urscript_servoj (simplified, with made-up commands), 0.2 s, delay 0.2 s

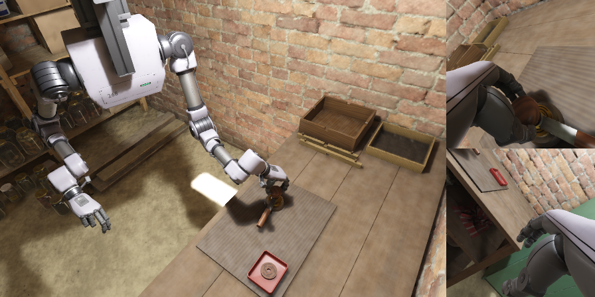R joints -46 22 132 20 -30 -24, 289 -292 138, 35 -8 -93, 82 51 26, 66, tips 15 6 125, 24 87 125, 5 87 126, -11 40 66, -27 38 59. L joints 13 0 79 -36 -85 80, 489 375 100, -1 -1 -100, -20 -98 1, 44, tips 15 -16 124, 23 -75 126, 5 -76 125, -11 -40 65, -27 -38 59. Torso joints 785. Base. Camera 1032 -110 982, -67 33 -66, 49 87 -8
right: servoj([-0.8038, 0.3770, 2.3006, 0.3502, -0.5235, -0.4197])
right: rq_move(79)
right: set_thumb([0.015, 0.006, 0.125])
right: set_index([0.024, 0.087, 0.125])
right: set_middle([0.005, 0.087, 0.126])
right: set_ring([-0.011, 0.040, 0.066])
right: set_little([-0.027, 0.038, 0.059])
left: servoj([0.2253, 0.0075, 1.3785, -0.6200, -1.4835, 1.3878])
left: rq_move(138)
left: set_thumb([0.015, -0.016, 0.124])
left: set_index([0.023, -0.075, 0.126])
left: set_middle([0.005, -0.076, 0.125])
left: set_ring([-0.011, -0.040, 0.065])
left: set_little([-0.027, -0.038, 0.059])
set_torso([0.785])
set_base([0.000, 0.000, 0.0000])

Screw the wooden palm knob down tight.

right: set_thumb([0.015, 0.006, 0.124])
right: set_index([0.025, 0.087, 0.125])
right: set_ring([-0.012, 0.041, 0.065])
right: set_little([-0.027, 0.038, 0.060])
left: servoj([0.0271, 0.1729, 1.6589, -0.1304, -1.1181, 0.5257])
left: rq_move(183)
left: set_thumb([0.017, -0.049, 0.116])
left: set_index([0.022, -0.060, 0.122])
left: set_middle([0.005, -0.059, 0.121])
left: set_ring([-0.011, -0.040, 0.061])
left: set_little([-0.027, -0.038, 0.056])
set_base([0.000, 0.000, -0.0001])
